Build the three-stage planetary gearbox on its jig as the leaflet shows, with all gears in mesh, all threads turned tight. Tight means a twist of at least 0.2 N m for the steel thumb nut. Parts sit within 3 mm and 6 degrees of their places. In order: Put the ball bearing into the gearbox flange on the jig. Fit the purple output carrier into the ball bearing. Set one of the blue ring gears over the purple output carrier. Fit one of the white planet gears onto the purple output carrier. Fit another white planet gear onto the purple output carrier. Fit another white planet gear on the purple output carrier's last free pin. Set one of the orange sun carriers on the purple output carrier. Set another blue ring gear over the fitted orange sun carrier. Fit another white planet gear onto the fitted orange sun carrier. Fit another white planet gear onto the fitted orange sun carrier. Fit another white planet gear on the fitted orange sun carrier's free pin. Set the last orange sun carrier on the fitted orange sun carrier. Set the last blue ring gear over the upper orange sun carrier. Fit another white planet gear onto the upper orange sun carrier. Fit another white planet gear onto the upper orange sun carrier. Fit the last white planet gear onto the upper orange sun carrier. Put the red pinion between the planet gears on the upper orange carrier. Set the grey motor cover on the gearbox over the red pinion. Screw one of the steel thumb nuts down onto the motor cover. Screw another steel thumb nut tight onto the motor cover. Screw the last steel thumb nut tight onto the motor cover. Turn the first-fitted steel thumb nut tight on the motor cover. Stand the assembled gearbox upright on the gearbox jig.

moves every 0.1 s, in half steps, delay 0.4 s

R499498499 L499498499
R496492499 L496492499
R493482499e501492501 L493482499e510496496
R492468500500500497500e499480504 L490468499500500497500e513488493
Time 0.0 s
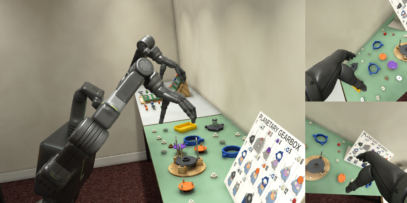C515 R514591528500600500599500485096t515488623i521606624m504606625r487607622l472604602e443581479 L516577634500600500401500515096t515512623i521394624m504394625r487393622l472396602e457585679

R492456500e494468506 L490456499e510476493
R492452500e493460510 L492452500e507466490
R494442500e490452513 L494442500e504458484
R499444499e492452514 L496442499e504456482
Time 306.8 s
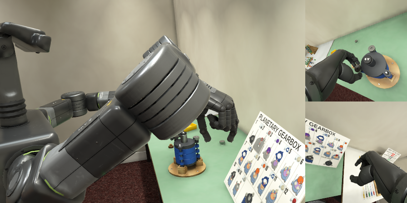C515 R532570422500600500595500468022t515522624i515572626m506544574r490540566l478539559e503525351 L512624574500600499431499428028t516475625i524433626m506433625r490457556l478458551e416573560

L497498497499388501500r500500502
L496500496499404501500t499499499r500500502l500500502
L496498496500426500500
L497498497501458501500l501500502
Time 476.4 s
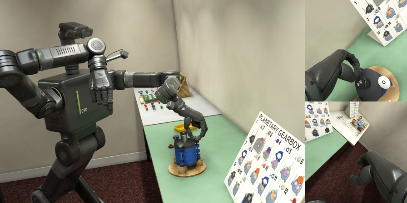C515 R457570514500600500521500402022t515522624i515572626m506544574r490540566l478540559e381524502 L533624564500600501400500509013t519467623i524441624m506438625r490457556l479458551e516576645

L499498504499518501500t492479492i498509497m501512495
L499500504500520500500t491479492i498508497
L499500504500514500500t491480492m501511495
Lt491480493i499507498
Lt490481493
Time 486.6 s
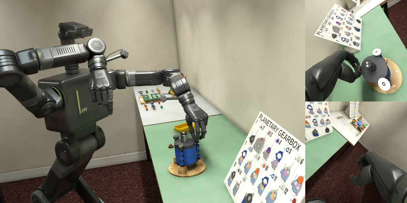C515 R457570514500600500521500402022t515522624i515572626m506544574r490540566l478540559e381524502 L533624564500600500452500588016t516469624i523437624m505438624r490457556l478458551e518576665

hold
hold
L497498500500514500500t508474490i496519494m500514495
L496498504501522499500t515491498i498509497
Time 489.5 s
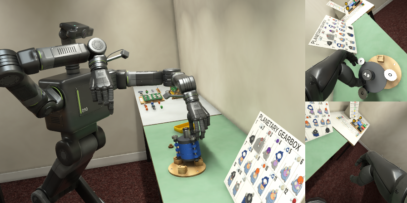C515 R457570514500600500521500402022t515522624i515572626m506544574r490540566l478540559e381524502 L534623565501600501474499596053t525497624i523429625m506429625r490460566l478461559e518577665

hold
hold
Lt498497500
R500500503t500504500i499496500
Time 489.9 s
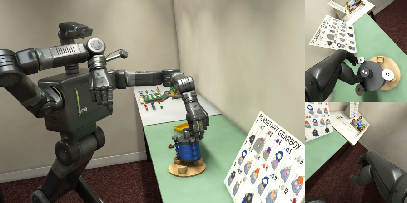C515 R457570514500600500521500402022t515522624i516572626m506544574r490540566l478540559e381524502 L533623564500600500472500596040t521484625i523429625m506429625r490460566l478461559e518577665

R503502511500500497500t500509500i500491500
R509508522500500494500t500512500i500487500
R519516538501500490500t500512500i501487500
R528526552503500486500t500504499i500495498
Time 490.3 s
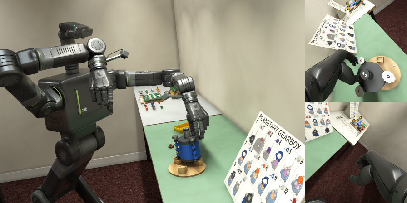C515 R457570514500600500521500402022t515522624i516572626m506544574r490540566l478540559e381524502 L533623564500600500472500596035t516479624i523429625m506429625r490460566l478461559e518577665

R537534569504502482500t501511497i501488496m500500498r500500498l501500498
R543540580505502477500t500502500i500498500m500500501r500500501l501500500
R550546587507500473500t500505499i500494499m500500499r500500499e566492524
R553550589506500470500t501510496i502490496m500500497r500501498l500500498e573494528
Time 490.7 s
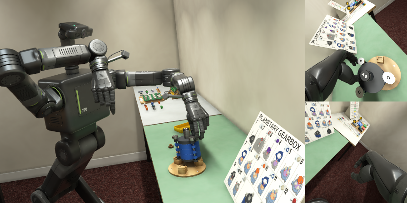C515 R459572518504600500521499402005t515533625i516561626m506544574r490540566l478540559e384524503 L533623564500600500472500596034t515478624i523429625m506429625r490460566l478461559e518577665

R556554592508502469500t500499500i500501500m500500501r500500501l500500501e584500534
R556556592508502466500t500505499i500496499m500499500r500500499l500500499e591508538
R556558587508502466500t500496502i499506502m500499502r500500502l501500502e593516542
R555560581508502463500t501503499i500497499m500500499r499500500l501500500
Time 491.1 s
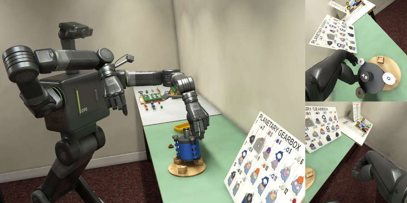C515 R469580533519598503520499402000t515539624i516554625m506544574r490540566l479539559e395522506 L533623564500600500472500596034t515478624i523429625m506429625r490460566l478461559e518577665

R555558572508502463500t500497501i499504501m500500501r500500501l500500501
R554556565508502463500
R549554556508502463500
R543552547508500466500
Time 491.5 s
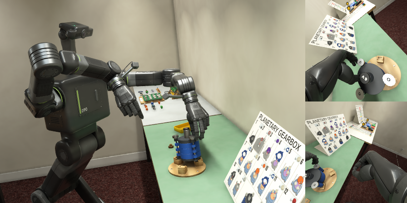C515 R482592551540591507519499402000t515540623i517552624m506544574r490540565l478539558e413523514 L533623564500600500472500596034t514478624i524429625m506429625r490460566l478461559e518577665

R540548539508500466500
R536542529506502470500
R532538522505502474500
R527532515505500480500
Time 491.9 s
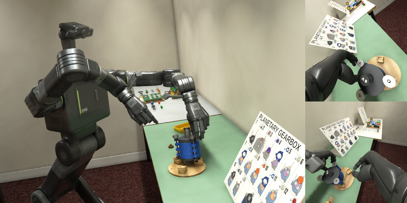C515 R494603565562578510517499402000t515538624i516556625m507544574r490540566l478539559e431532523 L533623565500600500472500596034t514478624i524429625m506429625r490460566l478461559e518577665

R524526509503500489500
R518520504
R511512503
R507506501
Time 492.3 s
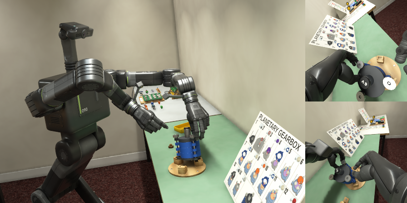C515 R503612572576563512516500401000t515538624i516556625m507544575r490540566l478539559e442543530 L533623565500600500472500596034t514478624i524429625m506429625r490460566l478461559e518577665

hold
R499500499
hold
hold
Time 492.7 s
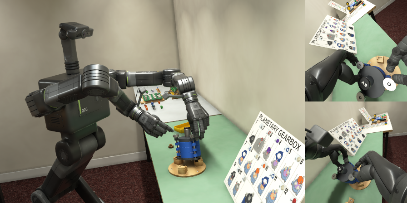C515 R507617573580559513516500401000t515538624i516556625m507544575r490540566l478539559e445547532 L533623565500600500472500596034t514478624i524429625m506429625r490460566l478461559e518577665

hold
hold
hold
R497498497
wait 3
R497500503496502499500t500495500i499504500
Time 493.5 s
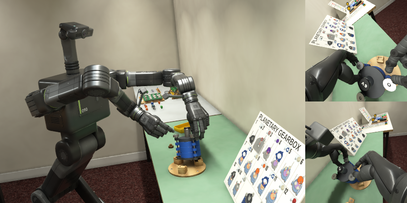C515 R508617573579559513516500401000t515538624i516556625m507544575r490540566l478539559e446548532 L533623565500600500472500596034t514478624i524429625m506429625r490460566l478461559e518577665

R496502507491506497500t500490500i499510500e514518517
R495506511489508497500t500485500i499515500e519526521
R495506511489506497500t500484500i499517500e517530519
R495506511489506497500e514530517
R495504509490506496500e515532520
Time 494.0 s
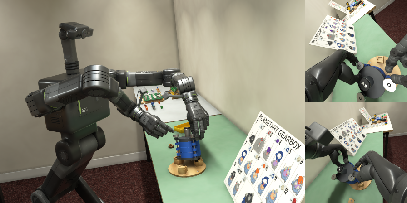C515 R508617573580559512516499401000t515537624i516557625m507544575r490540566l478539559e446548533 L533623564500600500472500596034t514478624i524429625m506429625r490460566l478461559e518577665

R496506510491508497500e515530520
R495506511490508499500e513528521 Le500500503
R495506511489506497500e513528524
R495506509489506497500e512528522
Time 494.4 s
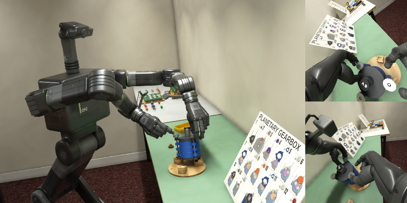C515 R507619575581559504512491401024t515520624i515574625m507544575r490540566l478539559e449554537 L533623565500600500472500596034t514478624i524429625m506429625r490460566l478461559e518577665

R495508509489506497500e510534518
R496506510490506499500e509532517
R503506506493504499500e506526511
R510508501
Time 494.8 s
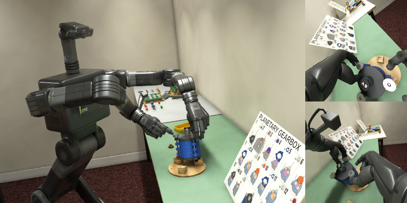C515 R507620577582558496506483402027t515518624i515576625m506544575r490540566l478539559e452559541 L533623565500600500472500596034t515478624i524429625m506429625r490460566l478461559e518576665

R513508498e500524494
R511508497e498524493
R510508496e497524489
R511506497e498518496
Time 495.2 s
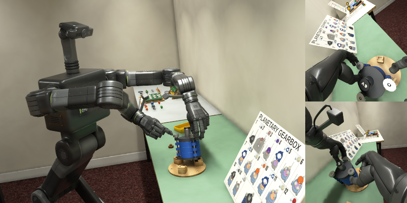C515 R507622579582556489502477403028t515518624i515576625m506544575r490540566l478539559e454565544 L533623565500600500472500596034t515478624i524429625m506429625r490460566l478461559e518576665

R510506498e497520492
R507506498e497520494
R503502497e498512496
hold
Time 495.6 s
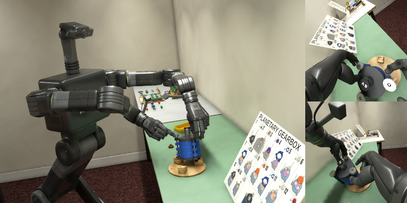C515 R509624578582556488502476403028t515518624i515576625m506544575r490540566l478539559e454570543 L533623565500600500472500596034t515478624i524429625m506429625r490460566l478461559e518577665

hold
hold
hold
Rt500506500i500495500
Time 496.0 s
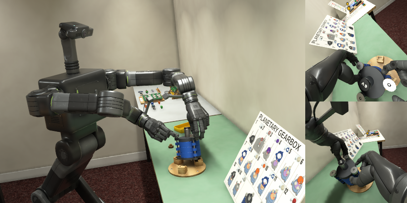C515 R511625578582556488502476403028t515518624i515576625m506544575r490540566l478539559e453573542 L533623565500600500472500596034t515478624i524429625m506429625r490460566l478461559e518577665

Rt500511500i500489500
Rt500512500i500489500
Rt500504500i500494500
Rt501505499i501495499m500500499r500500499
Rt501500500i500498500m499500500r499500500
